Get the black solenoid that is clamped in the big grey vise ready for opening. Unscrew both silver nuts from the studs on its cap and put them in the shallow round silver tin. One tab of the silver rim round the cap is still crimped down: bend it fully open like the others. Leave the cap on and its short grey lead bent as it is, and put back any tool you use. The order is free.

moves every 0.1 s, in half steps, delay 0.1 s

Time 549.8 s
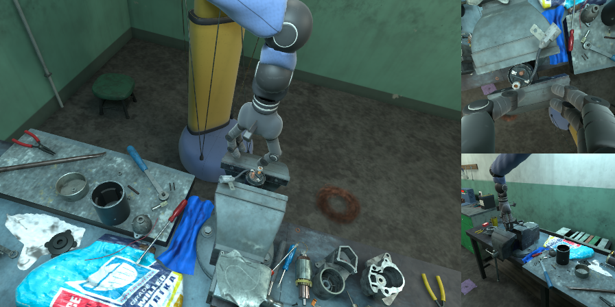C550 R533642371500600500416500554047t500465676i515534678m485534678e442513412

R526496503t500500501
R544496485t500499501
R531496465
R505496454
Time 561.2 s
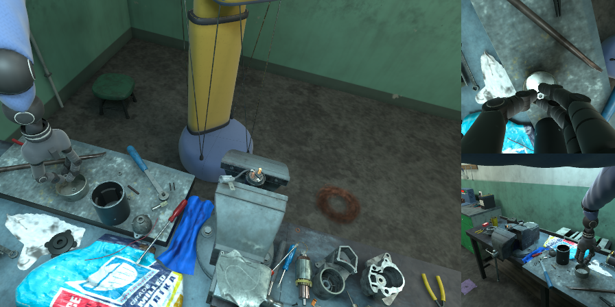C550 R400680370500600500564500577000t500488677i515509678m485508678e375535460

R502496502
hold
hold
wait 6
R500510504
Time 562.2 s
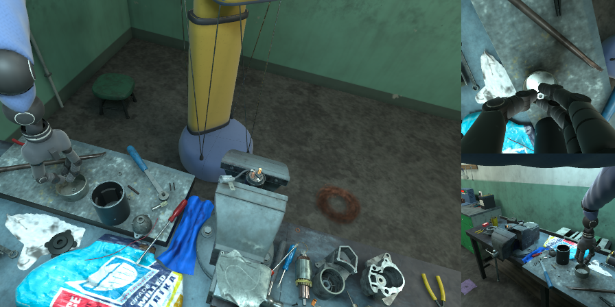C550 R400680370500600500564500577000t500488677i515509678m485508678e375535460

R500522504
R502528502
R500528502
R500526502
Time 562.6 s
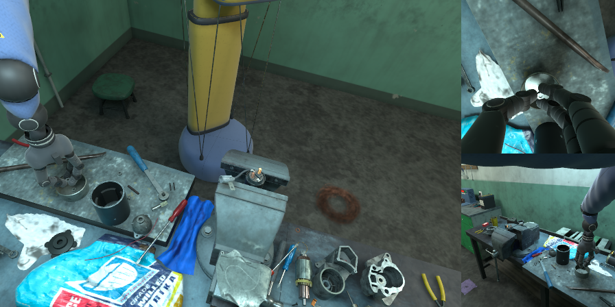C550 R400686370500600501564499577000t500488677i515509678m485508678e377535457

R502524504
R502518504
R500510504
R500502504t500502498i500500499m500499499
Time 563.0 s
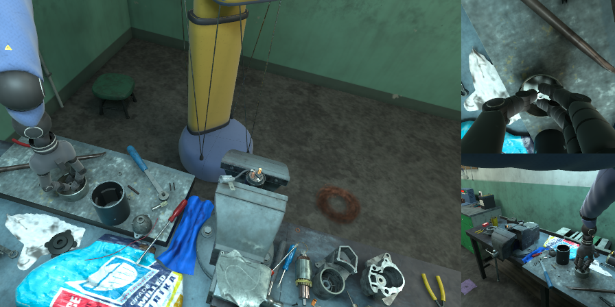C550 R400692370500600501564499577000t500488677i515509678m485508678e379536455

Rt500498500i500503500m500504500
Rt500496500i500506500m500507500
Rt500496500m500507500
Rt500497500i500504500
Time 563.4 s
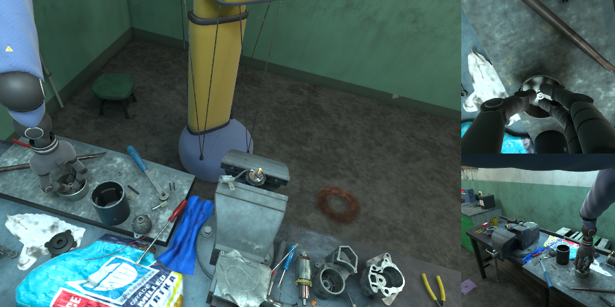C550 R400692370500600500564500577005t500485677i515513678m485512678e379537454

hold
Ri500502501
hold
Ri500502501
hold
Rt500498501
hold
Ri500502501
R498496504
hold
Ri500502500
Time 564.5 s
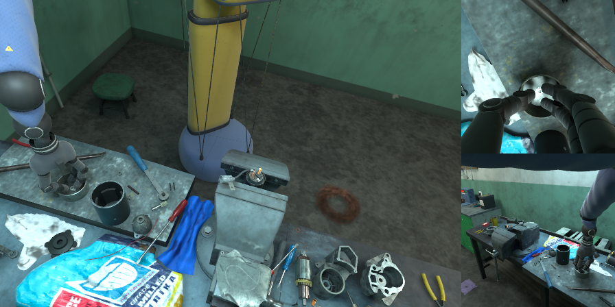C550 R400692370500600501564500577009t500483677i515515678m485516678e379537455

hold
Rt500498500
R502482504
R502454504
R504424502500504500500t500492500i500509500m500508500
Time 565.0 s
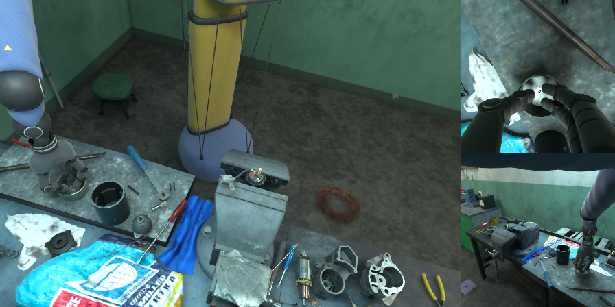C550 R400691370500600501564500577011t500482677i515516678m485516678e379536455

R508404502500512500500t500484500i500516500m500516500
R516400501500522500500t500484500i500517500m500517500
R528408499502530500500i500511500m500512500
R540426495502534500500
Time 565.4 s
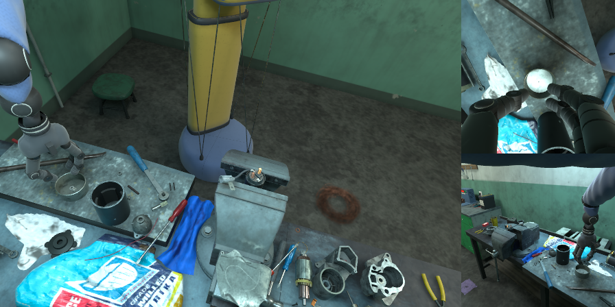C550 R401672370500600499571500571038t500468677i515529678m485528678e372534463

R548450492502536500500
R554468492502538500500
R556474492502538500500
R544480495502528500500
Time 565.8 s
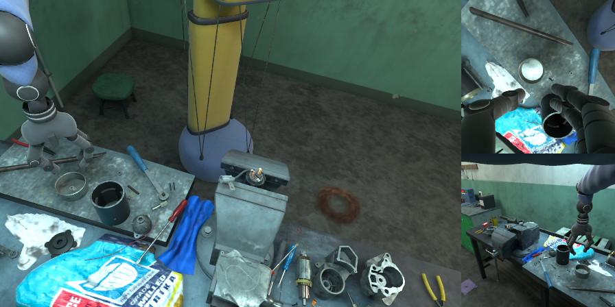C550 R411661368500600500587500549047t500464677i515534678m485534678e373533462

R522488501500512500500
hold
R498496504500500500500
hold
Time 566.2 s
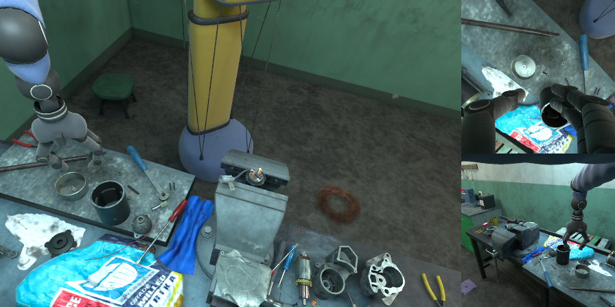C550 R416659367500600500593500537047t500464677i515534678m485534678e375533460

Rt500497501i500503501m500503501
R502498502t500483505i500516504m500516504
Rt500468505i500533504m500533504
Rt500455500i500548499m500548499
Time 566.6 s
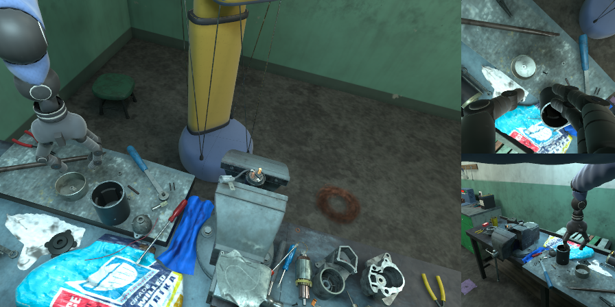C550 R416659367500600500593500537057t500459679i515539680m485539680e375533460

Rt500463496i500536497m500536497
Rt500476495i500525495m500525495
Rt500489496
Rt500494498
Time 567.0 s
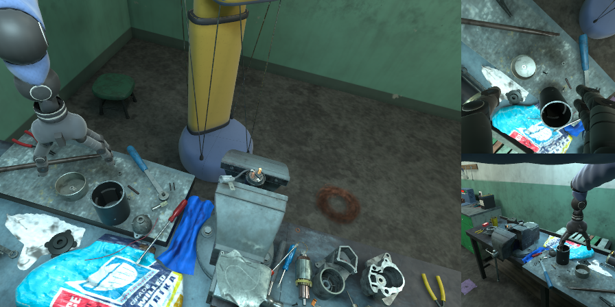C550 R416659367500600500593500537149t500413678i515585680m485585680e375533460

Rt500497499
R520496501500508500500t500508500i500491500m500491500
R554498494500524500500t500513500i500488500m500488500
R578500489500534500500t500512500i500489500m500489500
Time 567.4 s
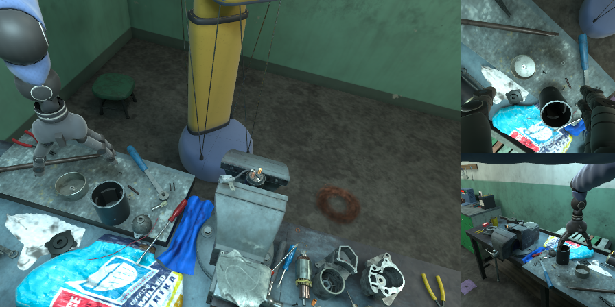C550 R418659367500600500594500535152t500410677i515588678m485588678e376533459

R586500487500538500500t500509499i500489499m500489499e540492449
R584500489500538500500t500507500i500489500m500489500
R582498489500536500500t500506500i500489500m500489500
R580500491500536498500t500506500i500488500m500488500
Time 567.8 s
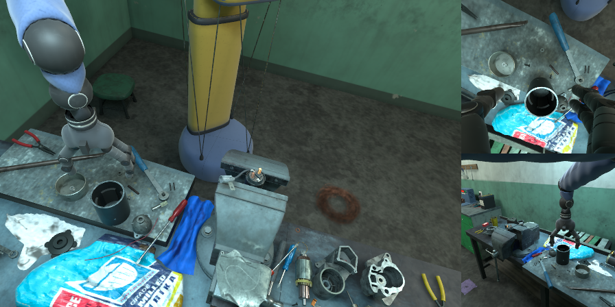C550 R435660364499600500600501508124t500425677i515572678m485572678e383531450

R582500489500536498500t500507500i500488500m500488500
R580500489500536500500t500507500i500488500m500488500
R574500488500538500500t500508500i500488500m500488500
R566502492500538498500t500509500i500488499m500488499
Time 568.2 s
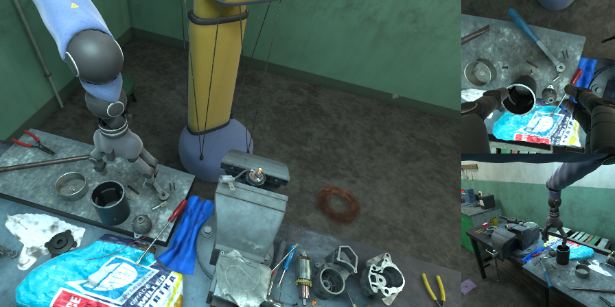C550 R453661361499600500598501480102t500433677i515558678m485558678e393532440

R560506494500536498500t500509499i500488493m500488493
R560522492500528500500t500509500i500488488m500488488e549508462
R570546488498516500500t500509500i500487484m500487484e562516454
R574566488498508500500t500510498i500489488m500489488e570528450
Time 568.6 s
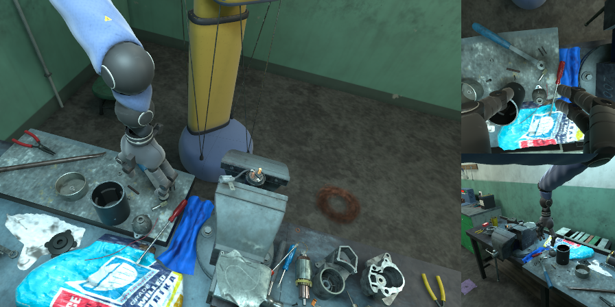C550 R466664358499600501590501456075t500443676i515541672m485541672e402533433

R564582492500508500500t500512492i500497494m500497494e565538460
R548576494500506498500t500512486i500498498m500498498e557540466
R530556497498504498500t500512485i500498500m500498500
R516530501t500510490i500499500m500499500
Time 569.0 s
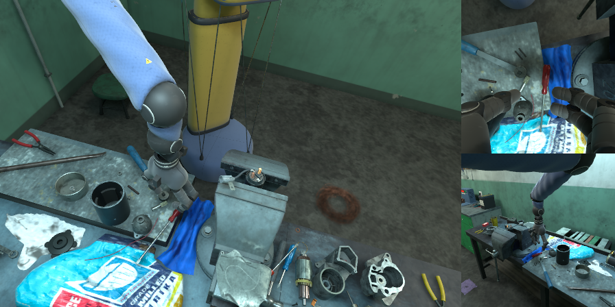C550 R480681355499600502587501450051t500458669i515532660m485532660e416539424

R506510504t500505501i500496499m500496499
Rt500495504i500499500m500499500
Rt500499498
Rt500502495
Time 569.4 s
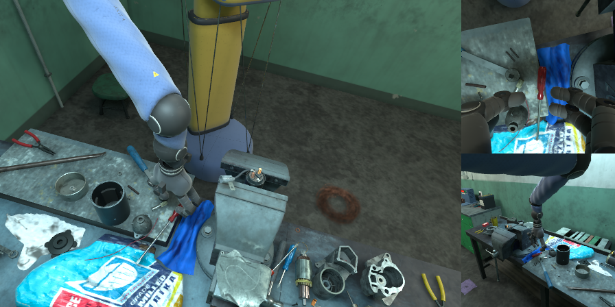C550 R482685355500600500586500449041t500465663i515529660m485529660e418542423

hold
Rt500503499
R500496504
hold
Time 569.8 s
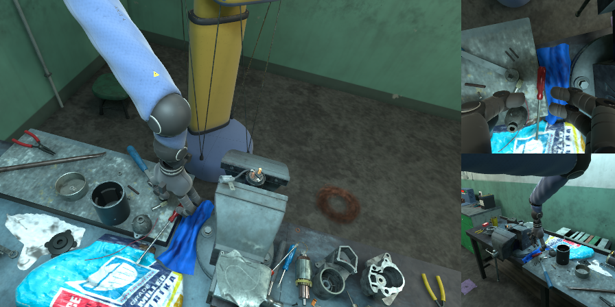C550 R483685355500600500586500449040t500467658i515530660m485530660e418542423

hold
hold
R504518502t500501500i500499500m500499500
R508540504t500504499i500496499m500496499
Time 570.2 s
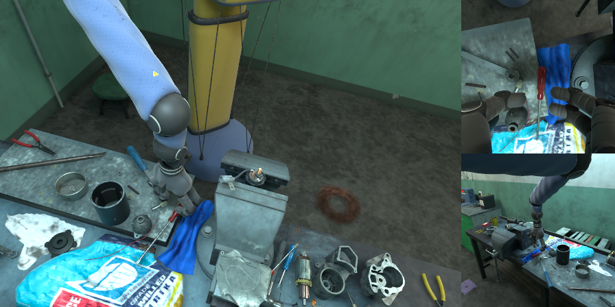C550 R482686355500600500586500449039t500468659i515530660m485530660e418542423

R510550504t500502499i500498499m500498499
R508546504t500505498i500495498m500495498
R506532506t500499501i500501501m500501501
R504516504t500499501
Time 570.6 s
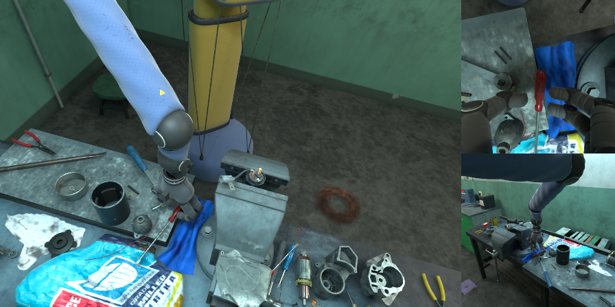C550 R484697356500600501586501449031t500472657i515526659m485526659e422547421

R502506504
Rm500501500
hold
hold
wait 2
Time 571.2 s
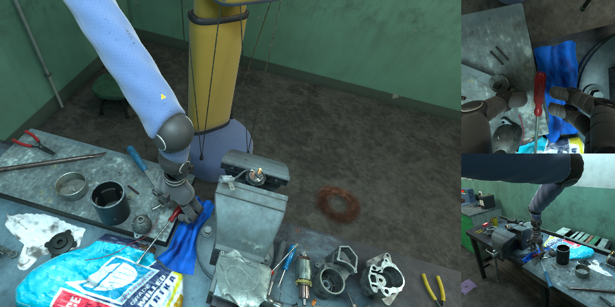C550 R484699356500600500586500449035t500471658i515528660m485528660e423548421

R500500502
R500504502e512504494
R502504502e514504494
R502504502e510508496
R500506504e510510496
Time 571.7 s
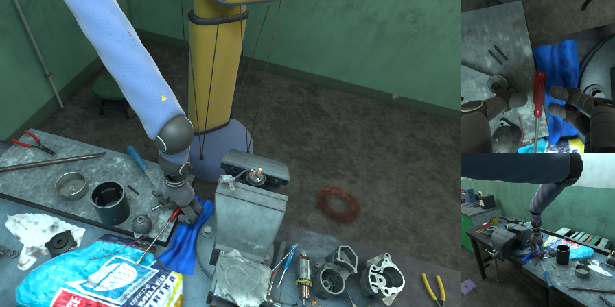C550 R484700356500600500586500449035t500471658i515528660m485528660e424548420

R500506504
R500496502
hold
hold
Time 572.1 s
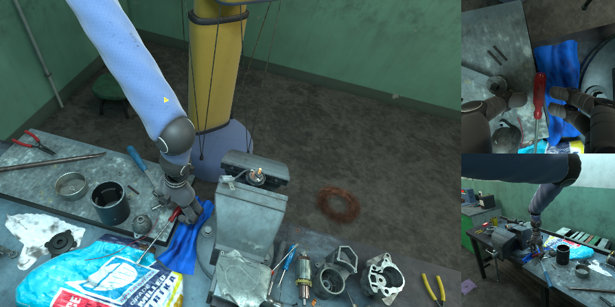C550 R484700356499600501586501449035t500471658i515528660m485528660e425549420

hold
hold
hold
Rt500505500i500495500m500495500
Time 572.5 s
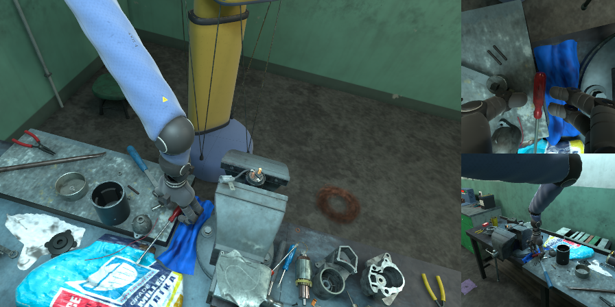C550 R484700356500600500586500449035t500471658i515528660m485528660e424549420

hold
Rt500505500i500495500m500495500
Ri500495500m500495500
Rt500502500i500495500m500495500
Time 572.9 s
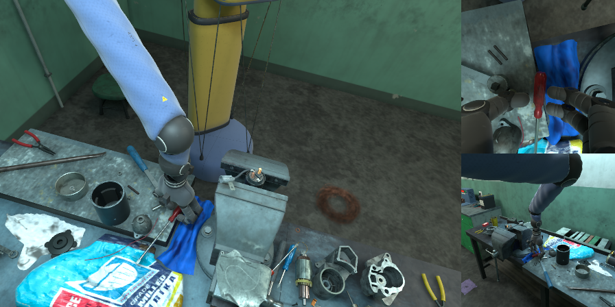C550 R484700356500600500586500449026t500475658i515524660m485524660e424549420

Rt500502500i500495500m500495500
Rt500503500i500495499m500495500
Rt500504500i500495499m500495500
Rt500504500i500495500m500495500
